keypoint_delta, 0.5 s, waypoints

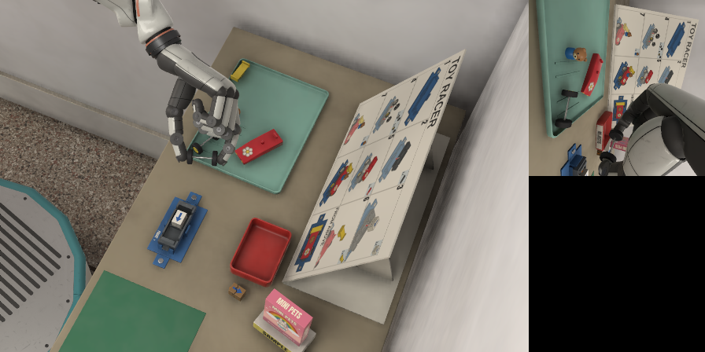R -53 1235 723, -6 56 -82, 100 0 -7, 31, tips 22 31 177, 21 103 178, 9 62 100, -14 57 89, -30 56 80. Camera 1328, 4 88 48, 100 -5 0

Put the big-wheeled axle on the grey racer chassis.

R502528420447498525431498498t499503500i500498499m500500499r500500500l500501501
